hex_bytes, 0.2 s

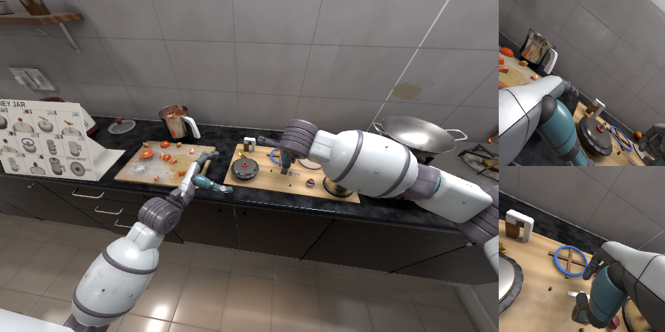R 153 490 459, -2 100 0, 44 0 90, 17, tips 24 32 133, 25 84 135, 9 55 93. L -101 475 418, 86 30 41, 39 13 -91, 119, tips 21 26 145, 30 -143 146, 6 -143 147. Base. Head 10 47. Camera 546, 0 73 68, 100 0 0

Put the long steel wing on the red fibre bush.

74E84A8F18107F6871DC8800800800800800800800800800800800800800800800000800800800800800800800800800800800800800800
